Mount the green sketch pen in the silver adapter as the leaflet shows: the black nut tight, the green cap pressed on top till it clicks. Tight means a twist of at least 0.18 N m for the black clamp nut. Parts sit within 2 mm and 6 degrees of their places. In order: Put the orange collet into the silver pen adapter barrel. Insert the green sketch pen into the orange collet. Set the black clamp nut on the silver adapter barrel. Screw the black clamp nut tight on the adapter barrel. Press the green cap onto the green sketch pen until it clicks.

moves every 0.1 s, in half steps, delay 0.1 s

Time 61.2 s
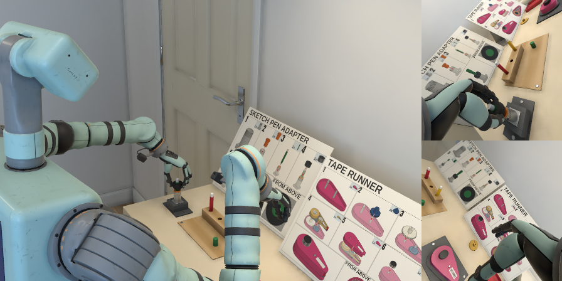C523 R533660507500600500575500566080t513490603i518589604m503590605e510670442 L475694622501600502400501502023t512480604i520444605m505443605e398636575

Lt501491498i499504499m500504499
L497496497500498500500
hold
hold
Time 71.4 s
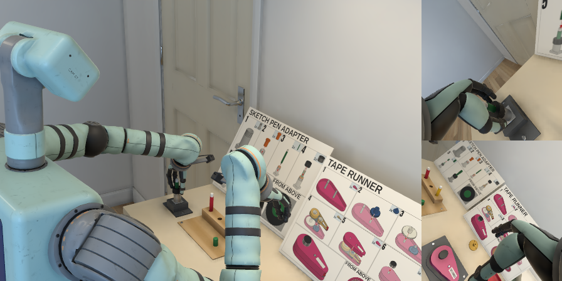C523 R533661507500600500575500566080t513490603i518589604m503590605e510670442 L475698622501600500555500416040t513487604i520434605m505434606e421634569

Lt500497500i500503500m500503500
Lt500492499i500504500m500505499
Lt500502500i501500500m500501500
L497496497m500499500
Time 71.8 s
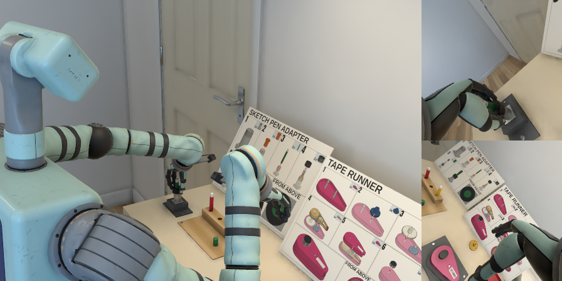C523 R533660507500600500575500566080t513490603i518589604m503590605e510671442 L475698622500600501559500419029t513480604i520438605m505439605e425635567

Li500499500
Lm500499500
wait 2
Lt500498500i500503500m500503500
Lt500496500i500505500m500505500
hold
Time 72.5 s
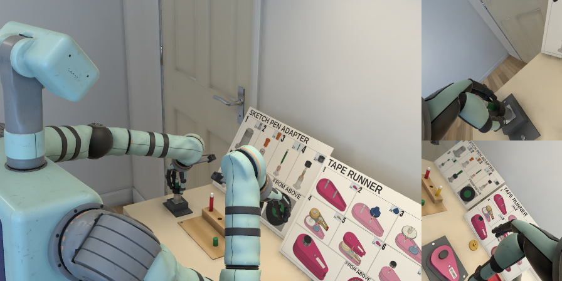C523 R533660507500600500575500566080t513490603i518589604m503590605e510671442 L475698622500600501559500419033t513483604i520438605m505438605e424635567

Lt500496500i500504500m500505500
Lt500501500i500501500m500499500
Lt501488497i499506498m500505498
Lt502476492i499511496m500511495
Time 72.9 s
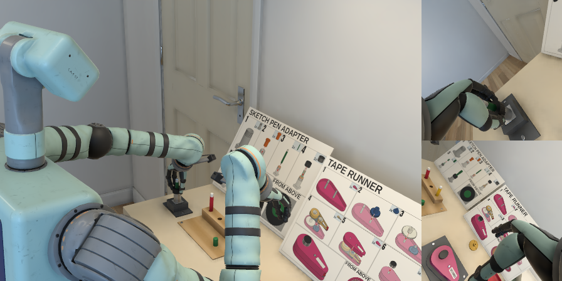C523 R533660507500600500575500566080t513490603i518589604m503590605e510671442 L475698622500600501559500419026t513481604i520442605m505442605e424635567

Lt503469488i498515495m499515494
Lt503471489
Li498515495
Lt503473489i498515496
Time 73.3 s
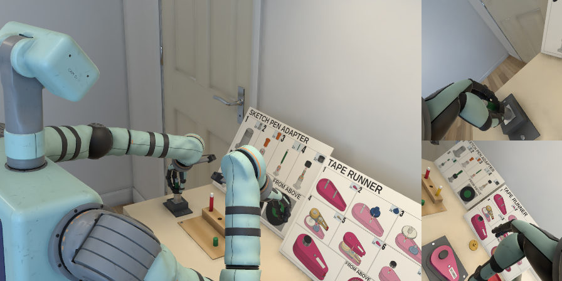C523 R533660507500600500575500566080t513490603i518589604m503590605e510671442 L475698622500600500558500419021t513478604i520443605m504444604e425635567

Lt502476491i498513497m501512496
Lt502480493i498511497m501510497
L497496497500506500500t501485496i499508498m501508498
L498498499500524500500t501487497i499507498m500506498
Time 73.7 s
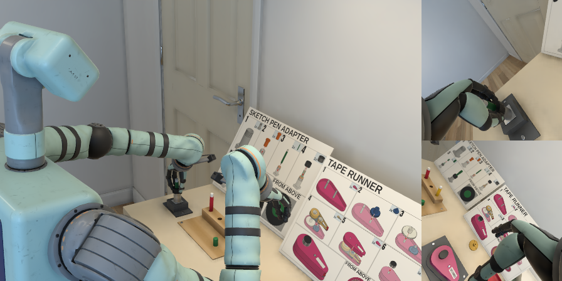C523 R533660507500600500575500566080t513490603i518589604m503590605e510671442 L475698622500600501558500419022t513478604i520443605m505443605e424635567

L498498499500548500500t500490497i499506498m500505498
L497500497500572500500t500491498i499505499
L497500497498590500500t500491498i499504499m500504499
L497500497498596500500t500487497i499506499m500506498e420484527
